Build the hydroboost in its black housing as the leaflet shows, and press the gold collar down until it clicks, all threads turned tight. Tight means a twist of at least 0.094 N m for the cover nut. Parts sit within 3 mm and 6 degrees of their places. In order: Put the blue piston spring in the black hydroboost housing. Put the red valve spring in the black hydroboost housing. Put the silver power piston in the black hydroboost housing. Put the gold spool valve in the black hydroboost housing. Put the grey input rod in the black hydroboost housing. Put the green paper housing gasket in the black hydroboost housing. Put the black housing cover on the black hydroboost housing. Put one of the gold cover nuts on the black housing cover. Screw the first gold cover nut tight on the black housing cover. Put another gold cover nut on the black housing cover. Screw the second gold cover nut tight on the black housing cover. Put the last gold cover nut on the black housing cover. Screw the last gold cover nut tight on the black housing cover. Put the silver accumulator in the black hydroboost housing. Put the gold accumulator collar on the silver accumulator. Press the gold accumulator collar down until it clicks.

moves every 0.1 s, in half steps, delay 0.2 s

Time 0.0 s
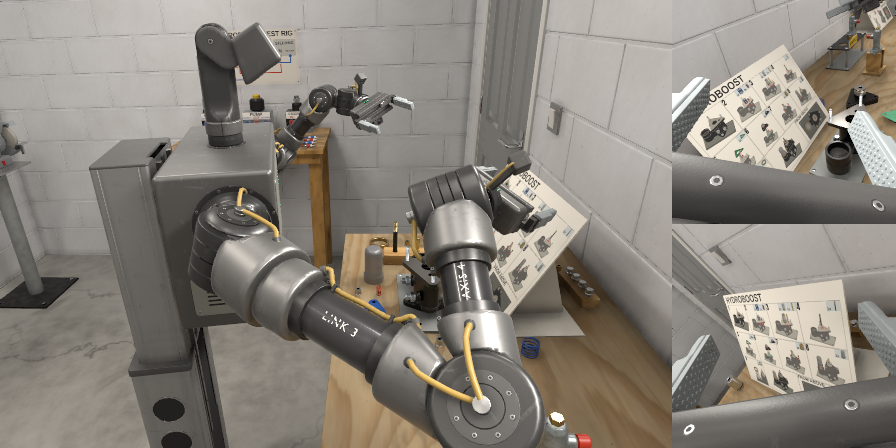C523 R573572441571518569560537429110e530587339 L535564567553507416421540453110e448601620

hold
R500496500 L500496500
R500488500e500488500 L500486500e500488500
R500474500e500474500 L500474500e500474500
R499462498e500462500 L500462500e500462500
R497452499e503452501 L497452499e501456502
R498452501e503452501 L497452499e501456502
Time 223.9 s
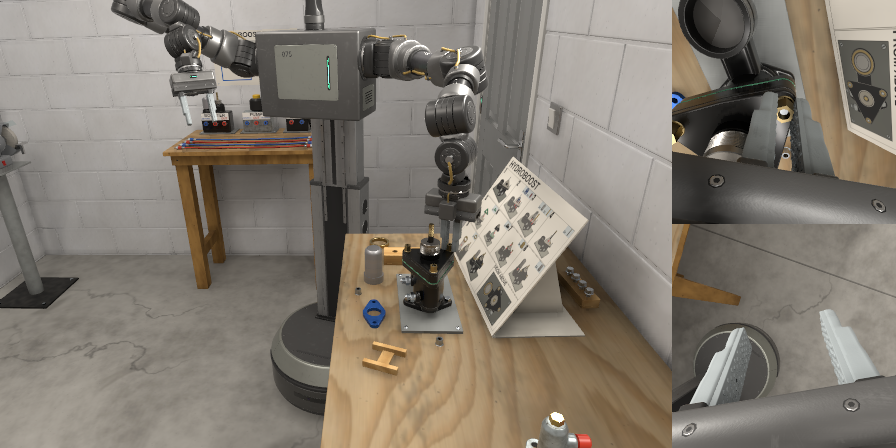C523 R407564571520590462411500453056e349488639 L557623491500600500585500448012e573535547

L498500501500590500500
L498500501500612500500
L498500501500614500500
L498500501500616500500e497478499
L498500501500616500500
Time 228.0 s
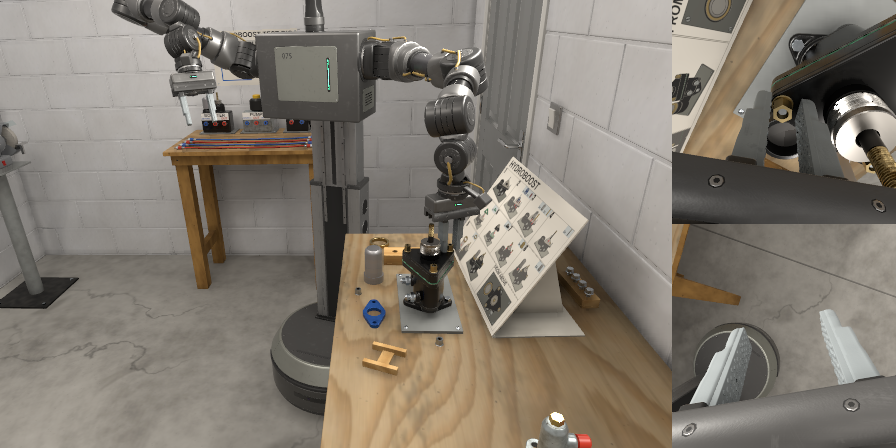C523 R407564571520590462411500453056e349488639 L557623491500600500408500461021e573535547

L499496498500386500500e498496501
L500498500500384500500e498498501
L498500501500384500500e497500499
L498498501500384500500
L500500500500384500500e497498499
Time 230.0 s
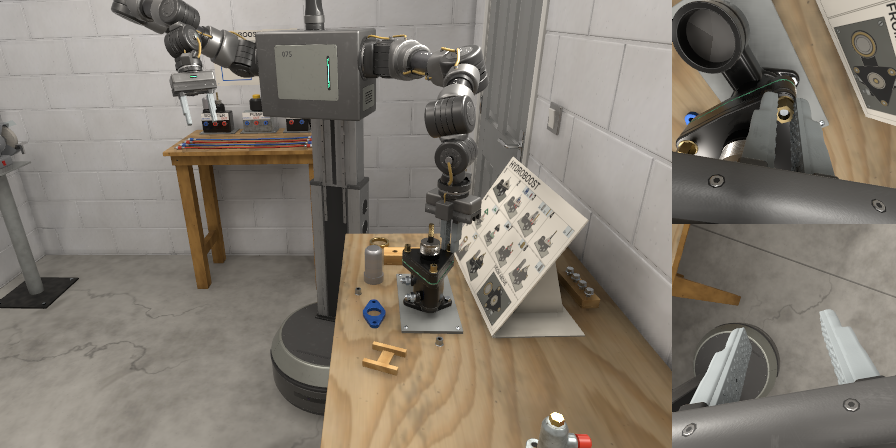C523 R407564571520590462412500453056e349488639 L557623491500600500564500423012e573534547

L500500500500614500500
L500500500500616500500e500492500
L500500500502614499500e496502497
L500500500502614499500
L500500500500616500500e498502501
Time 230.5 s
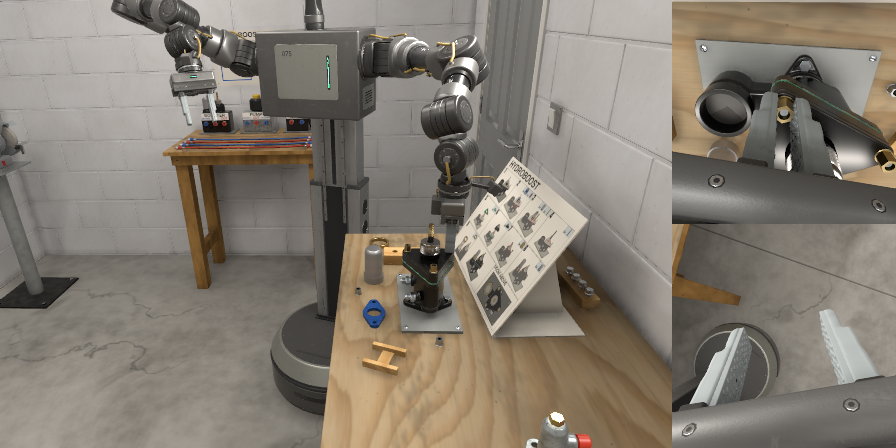C523 R407564571520590462412500453056e349488639 L557623491500600500466500406012e572530547

L500500500500616500500
L500500500500616500500e504504500
L498500501500616500500
L498500501500614500500e503502501
L498500501500616500500
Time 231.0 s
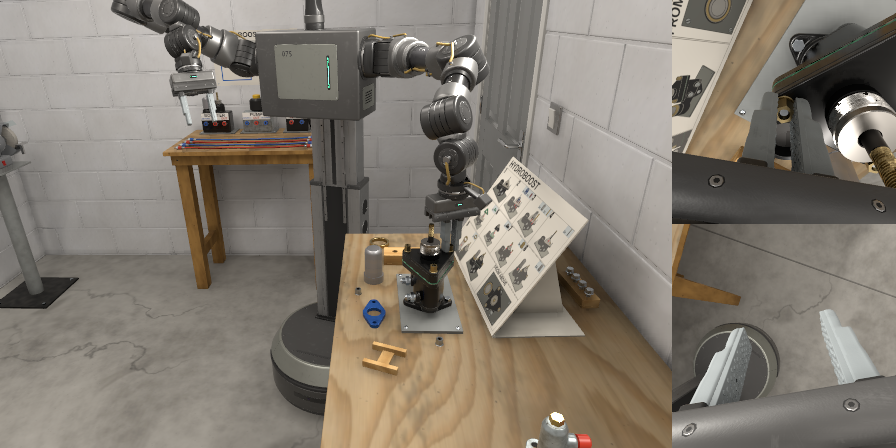C523 R407564571520590462412500453056e349488639 L557623491500600500402500483012e572530546

L498500501500616500500e498500501
L498500501500616500500e498502501
L498500501500616500500e502506499
Re502502499 L498500501502616499500e497504499
L498500501502608499500
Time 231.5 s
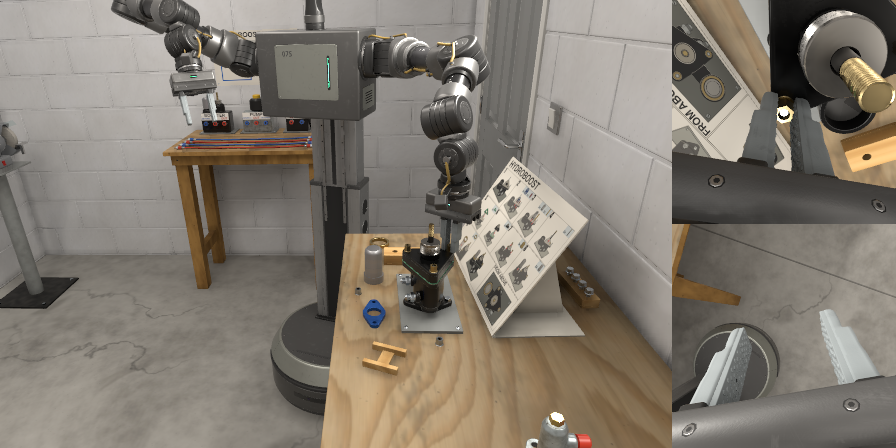C523 R407564571520590462411500453056e349488639 L557623491500600500435500576012e572530547

L498500501500570500500
L498500501500530500500
hold
hold
L500500500500502500510
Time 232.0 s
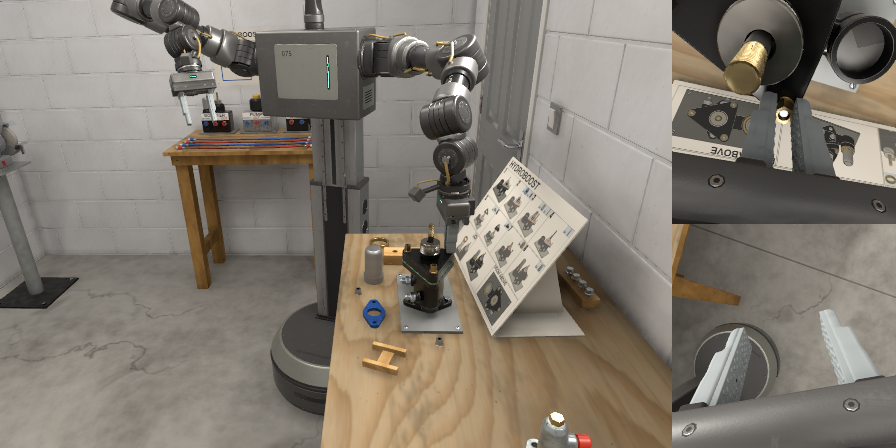C523 R407564571520590462411500453056e349488639 L557624491501600500502500600013e572529546

L500500500500502500509
hold
hold
hold
hold
hold
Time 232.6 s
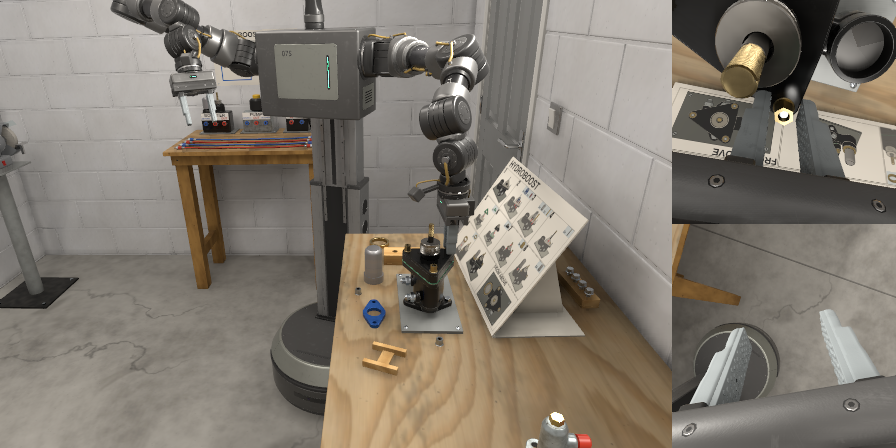C523 R407564571520590462411500453056e349488639 L557624491501600500503500600022e571529546

hold
L498474505501496502500
L496448513499492503500
L489430537497482508500
L481428561497472513519
L473434567496466513500
L466446562496464513540
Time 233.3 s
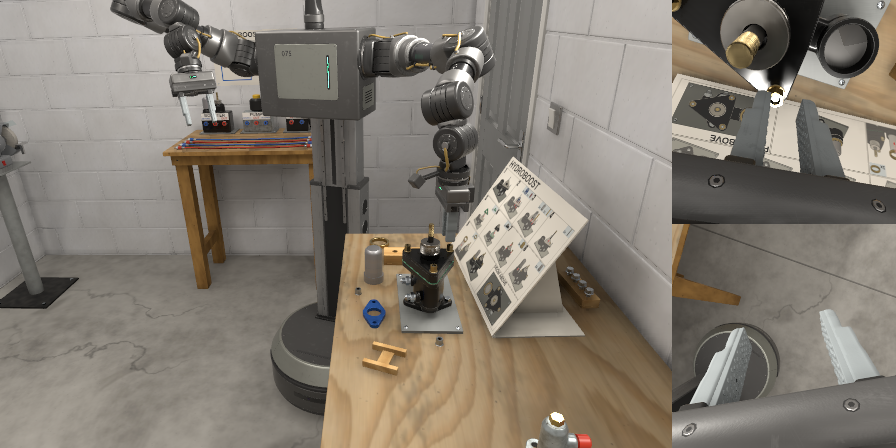C523 R407564570520590462412500453056e349488639 L556615494498600499496501600022e578524549

L457464553496464513537
L449478546496466513500
L446488536496466513500
L445498532495466516500
L441518530495468516500
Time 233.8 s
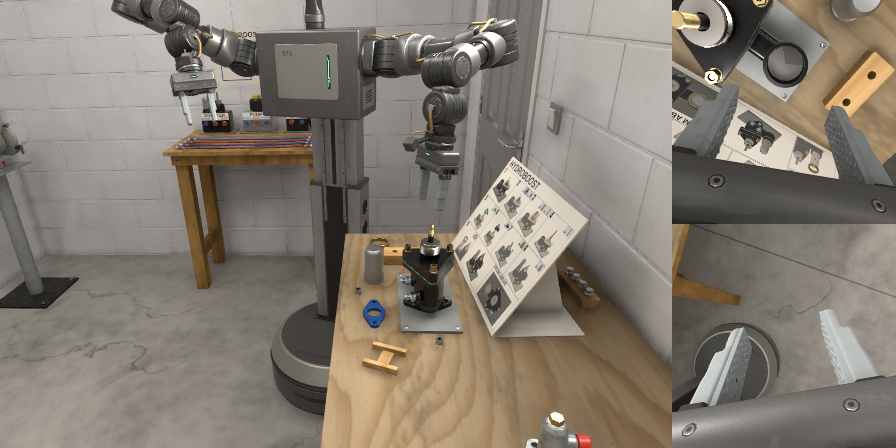C523 R407564571520590462412500453056e349488639 L547603510487599492466503594070e595520560

L437538527495470516500
L440554519492470515500
L444562513489468514500
L444572513489466514500
L445576514491468513500e478540478
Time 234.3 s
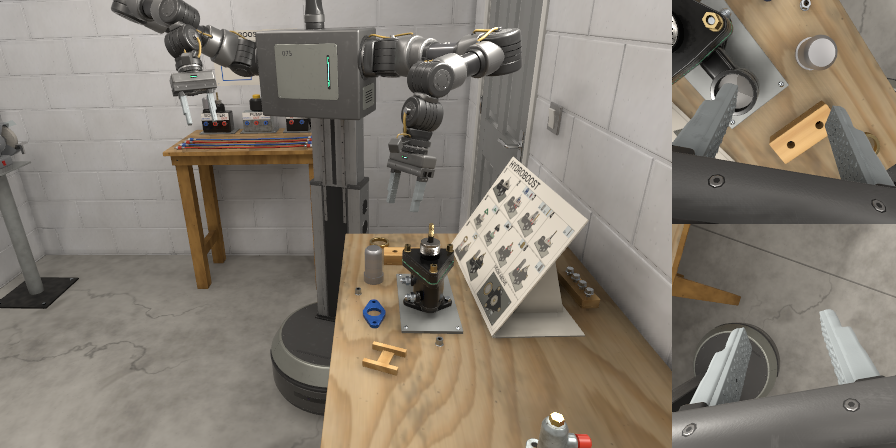C523 R407564571520590462411500453056e349488639 L532609517478596481440502580070e597526561

L454566512492476511500
L466548508493484508500
L482526504496490504500
hold
hold
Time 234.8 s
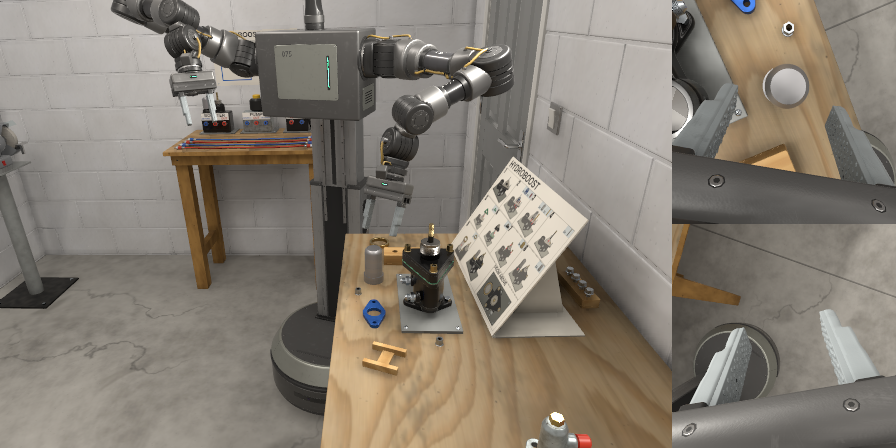C523 R407564571520590462411500453056e349488639 L519626520475591468422500562070e592536556

hold
L502518499500502500500
L502538499501504497500
L497546495
L493538490
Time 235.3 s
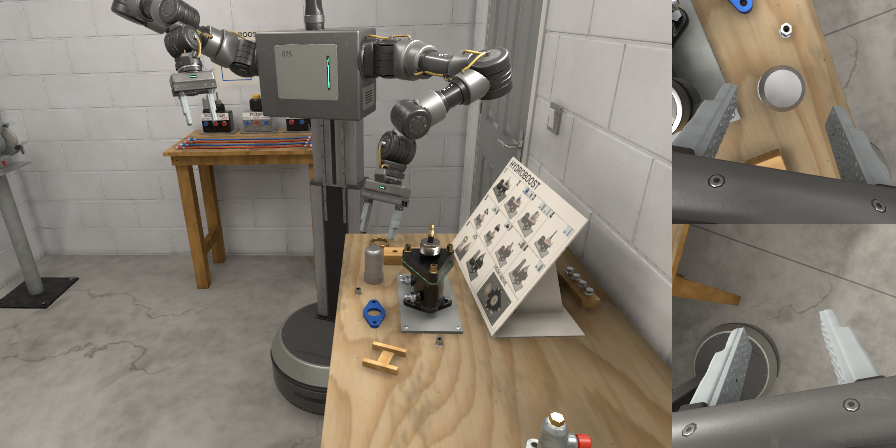C523 R407564571520590462412500453056e349488639 L519628520474591467421500561070e591538556

L491534487
L490534489
L490534489
L493530490
L495518494
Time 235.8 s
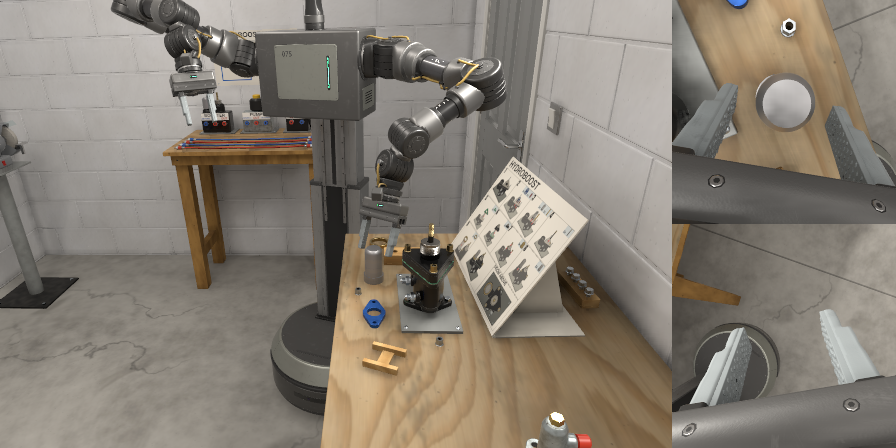C523 R407564571520590462411500453056e349488639 L517638518475591468422500562070e587543554

hold
hold
L500498500498500501460
L500498500498500501460
L500500500500500500460
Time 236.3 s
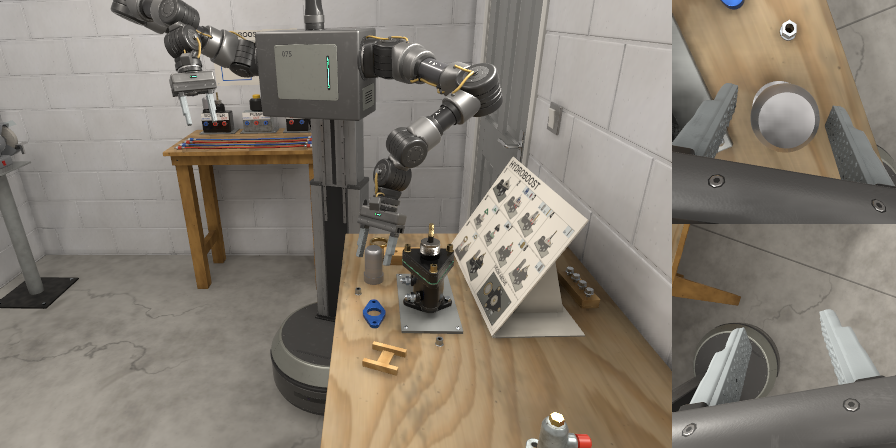C523 R407564571520590462411500453056e349488639 L516643517475591468422500562070e585546553

L500500500500500500460
L500500500500500500460
L500500500500500500490
L500500500500500500490
L500500500500500500490
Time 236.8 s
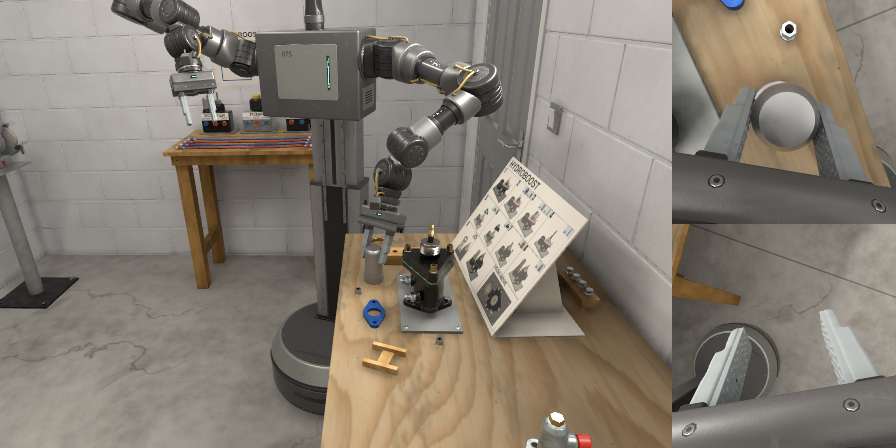C523 R407564571520590462411500453056e349488639 L516643517475591468422500562044e585546553

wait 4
L500482500
L502462499500498500500
L503442496500490500500e508460498
L509432500500480500500
L512418496500472500500
L513416496500468500500
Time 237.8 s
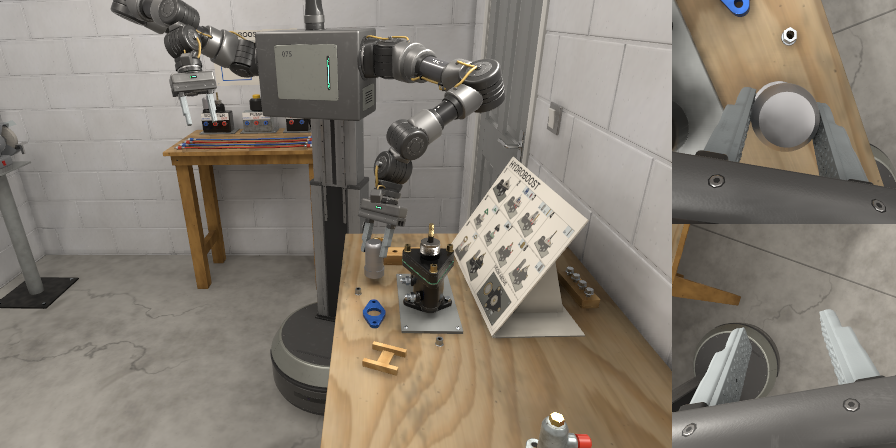C523 R407564570520590462411500453056e349488639 L516637516476591467420500560044e586542553

L513422494500470500500
L512434496498474501500
L508458498498482501500
L504484498500490500500
L500500500
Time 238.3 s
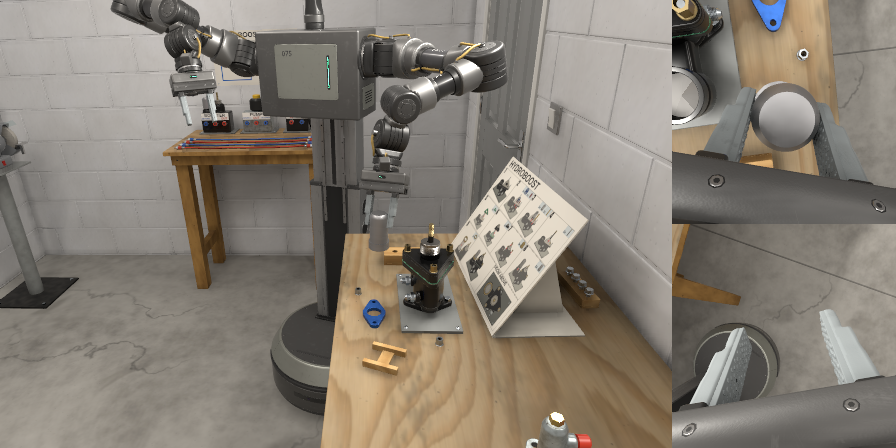C523 R407564571520590462411500453056e349488639 L520617515484591462408500538044e587532553

L500504500
hold
hold
L499498503
hold
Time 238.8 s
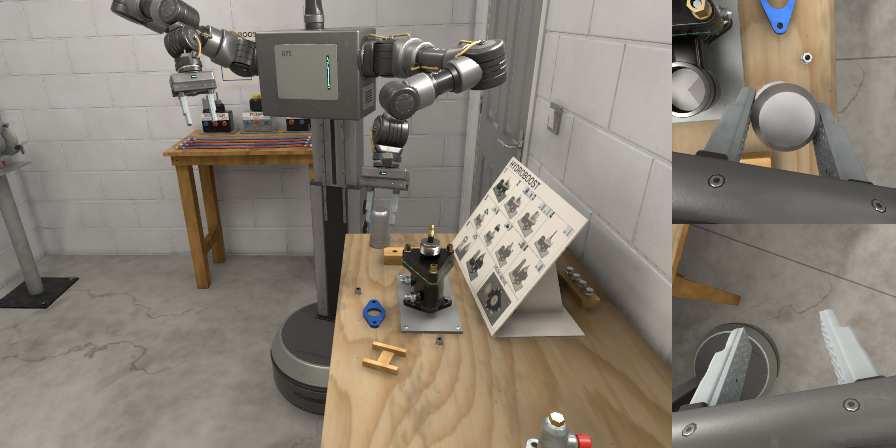C523 R407564570520590462412500453056e349488639 L520616515486591462406500534044e586531553

hold
hold
L524498495
L549500487
L578502481
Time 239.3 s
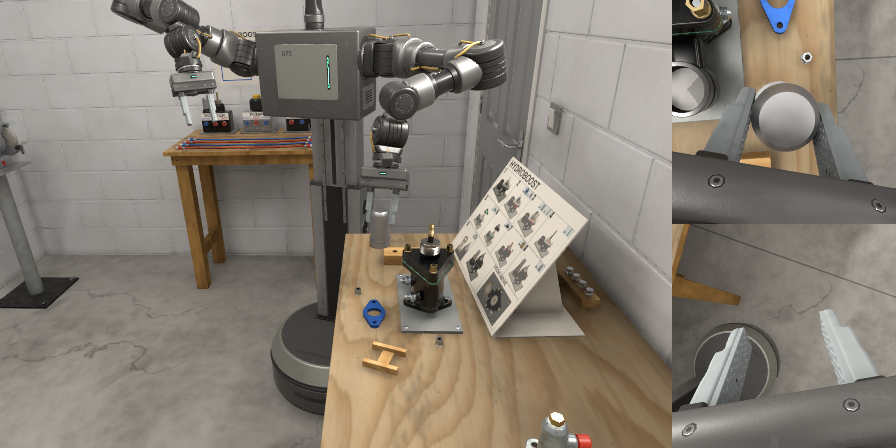C523 R407564571520590462411500453056e349488639 L520616515486591462406500534044e586531553

L596502477497498499500e564500546
L597506476
L587510477
L554520487
L520526495
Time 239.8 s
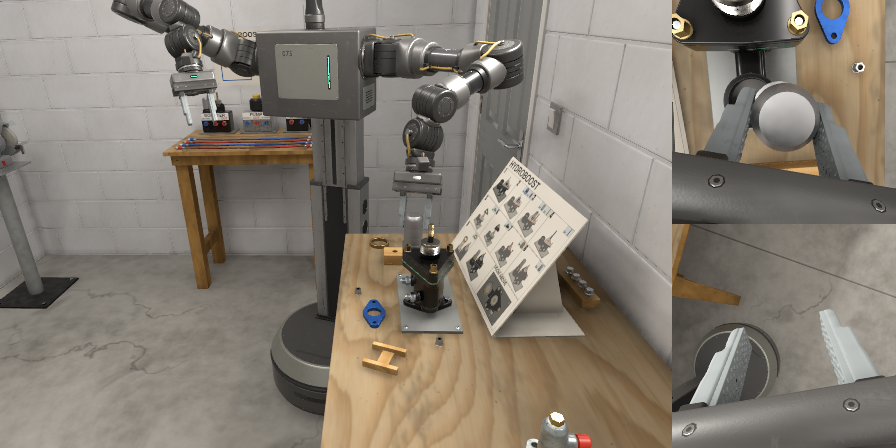C523 R407564571520590462412500453056e349488639 L542618508486591461406500533044e600532562

L500524500
L498520501
L499520503
L501528502
L500520500
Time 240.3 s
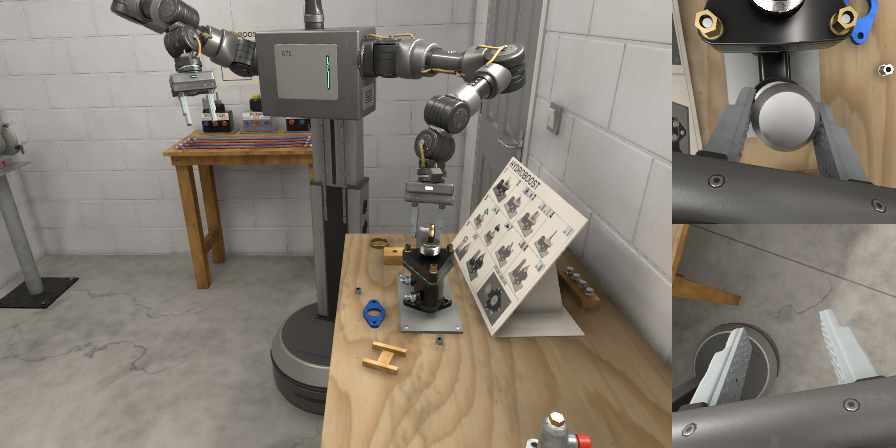C523 R407564571520590462411500453056e349488639 L547624507487591461406501533044e603535565

hold
hold
hold
hold
hold
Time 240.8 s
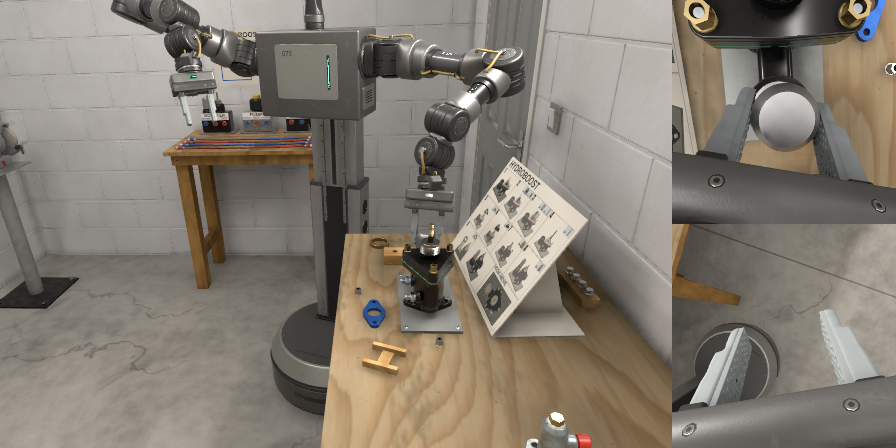C523 R407564571520590462411500453056e349488639 L547628507487591461406501533044e603537565

L500498500500500500516
hold
hold
hold
hold
hold
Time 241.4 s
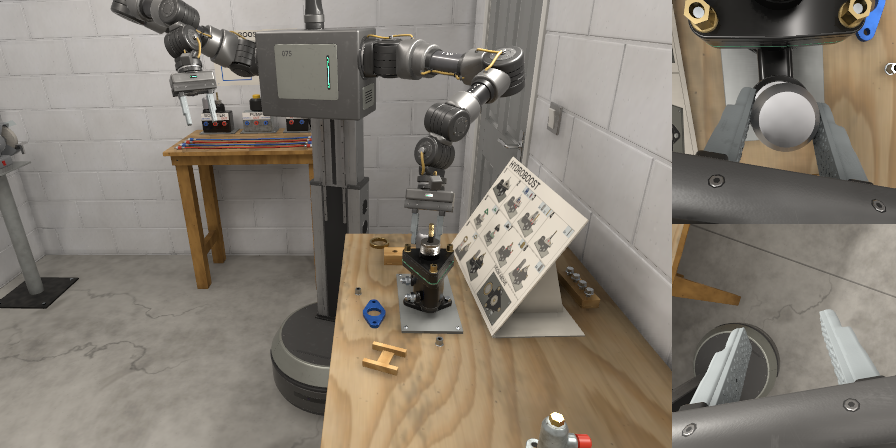C523 R407564571520590462411500453056e349488639 L547628507487591461406500533044e602537565

hold
hold
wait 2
L500474500
L500446504500502500500
L501432520502506499500
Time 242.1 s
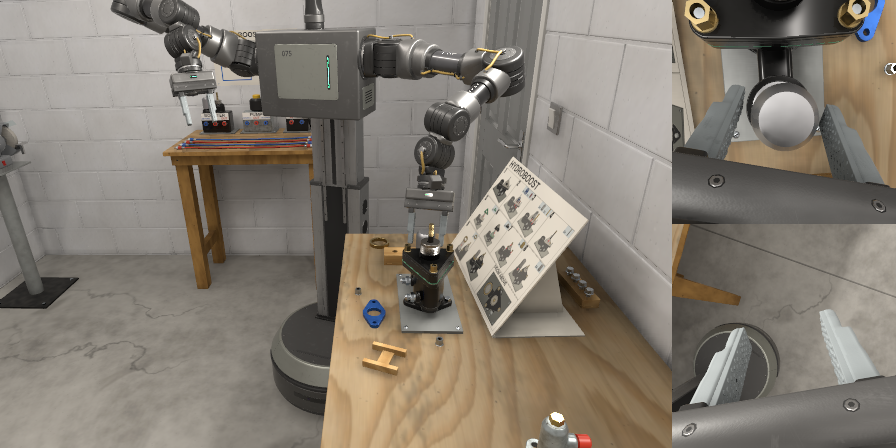C523 R407564571520590462411500453056e349488639 L547628507487591461406501533060e602537565

L504436543505512497505
L505454572505520497500
L505480594505528497517
L501504605504534498500
L495520601503536501500
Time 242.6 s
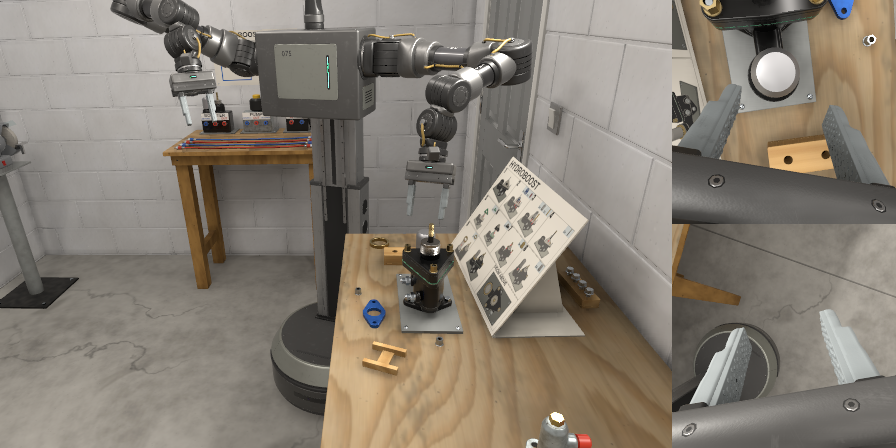C523 R407564571520590462412500453056e349488639 L547613518484592465410501544072e608532570

L480540595503530501500
L468556588503522501500e507512505
L456566578501516502500
L448568571501516502500
L446570570501518502500
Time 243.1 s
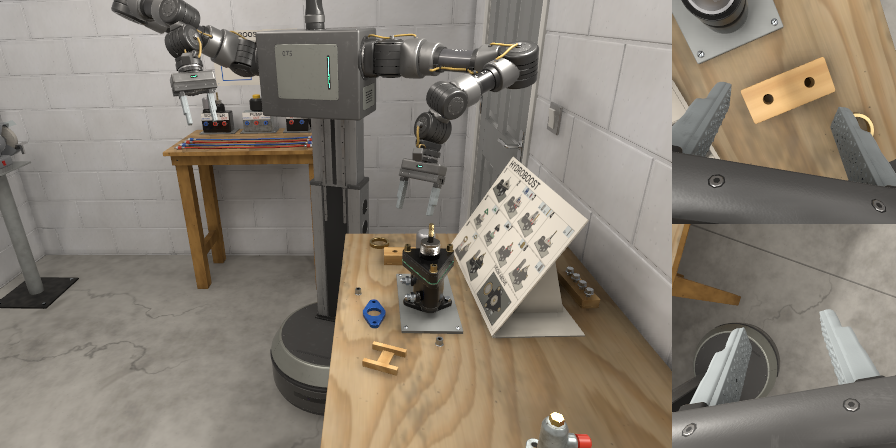C523 R407564571520590462411500453056e349488639 L544622543476593471424501565080e616535579

L446570570500520500500
L447570569502518499500
L447566564502516499500
L457554553500514500500
L470538538500510500500e473534482
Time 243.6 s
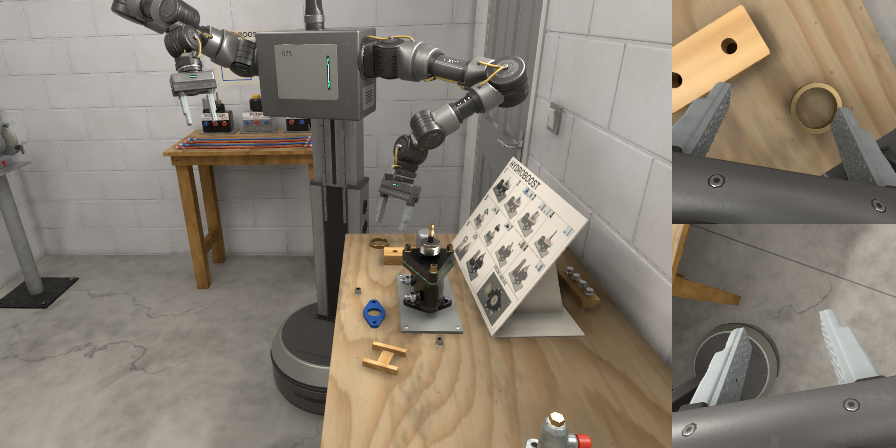C523 R407564571519590462411500453056e349488639 L530641561472593476435500576080e607544570

L486518521e486514489
L495506507501502502500
hold
hold
L502512499
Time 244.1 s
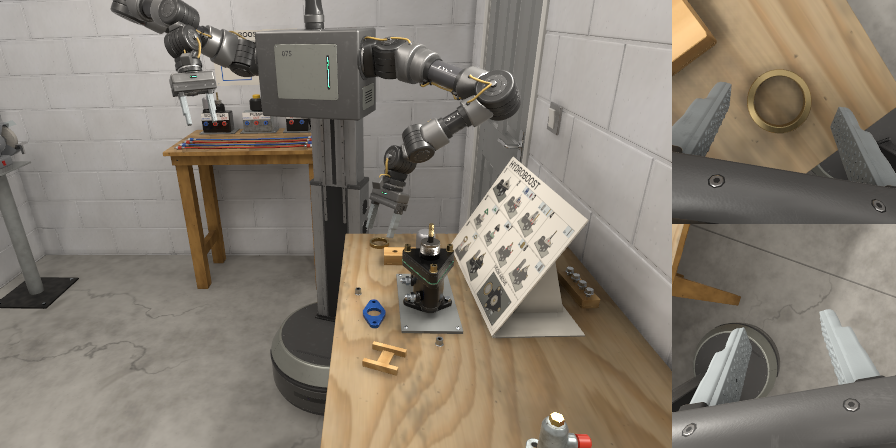C523 R407564571520590462412500453056e349488639 L524648568470593478440500580080e601552566

L502526499498500501500
L499530498
L496524497
L496520496
L496516496
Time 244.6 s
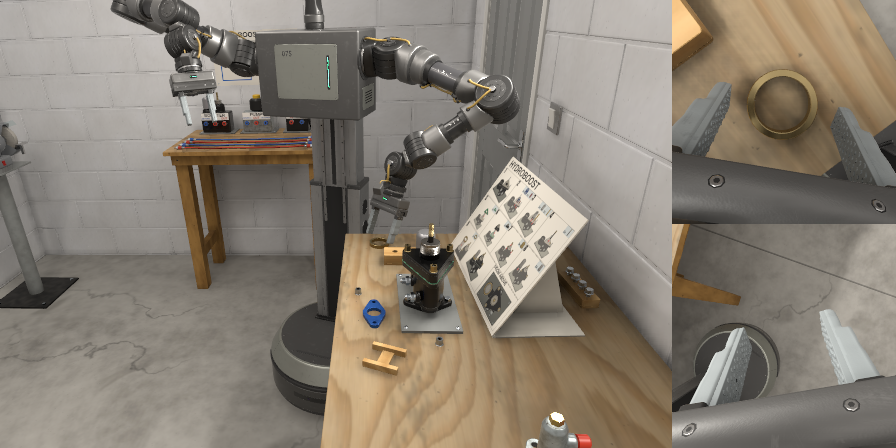C523 R407564571520590462411500453056e349488639 L525653568470593477440500580080e601555567

L496510497
hold
hold
L501500502500500500460
L500500500500500500460
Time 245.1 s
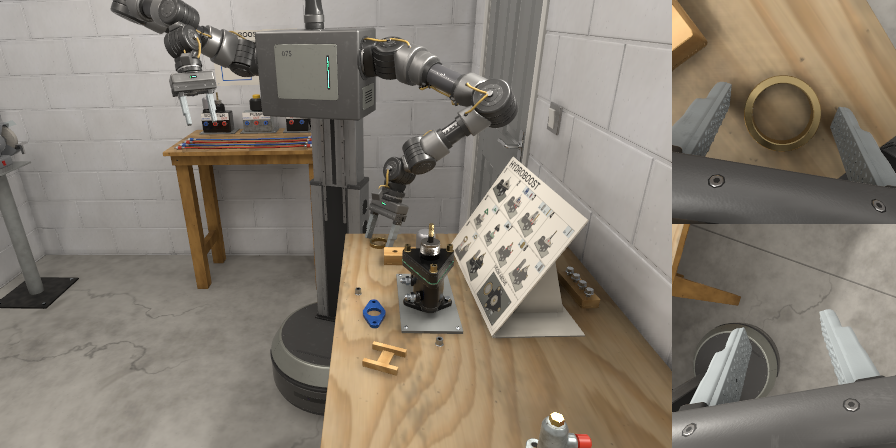C523 R407564571520590462411500453056e349488639 L524656567470593477440500580080e599557566

L500500500500500500460
L500500500500500500460
L500500500500498500490
L500500500500500500490
L500500500499500498490
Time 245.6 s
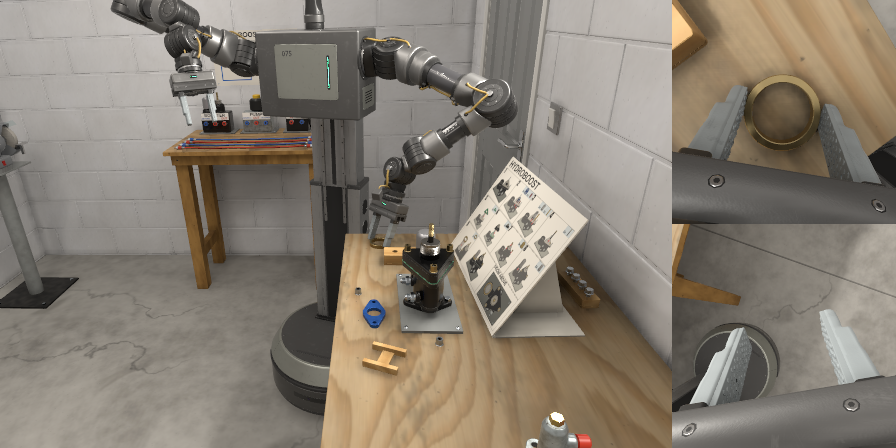C523 R407564571520590462411500453056e349488639 L524656567470593477440500580057e600557566

hold
L500500500500500500500
hold
hold
hold
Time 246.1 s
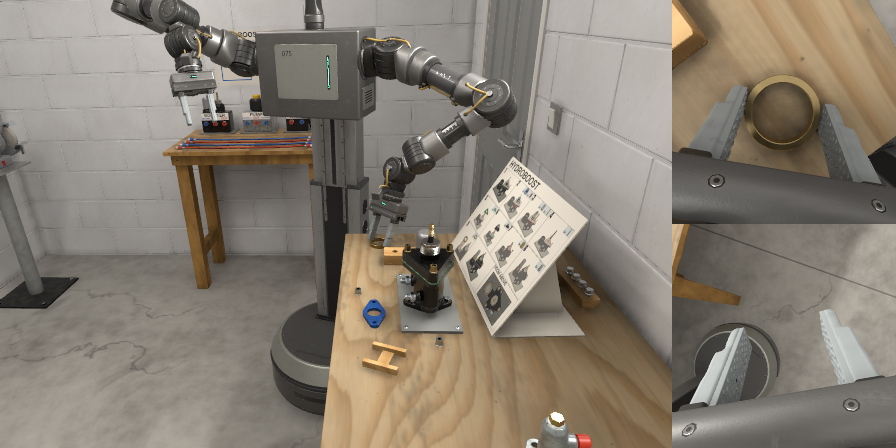C523 R407564571520590462411500453056e349488639 L524656567470593477440500580057e599557566

hold
L500480500
L502458495500498500500
L506436481500490500500
L511424468500482500500e506444490
L516414456498474501500e504434489
L519408448497470499500
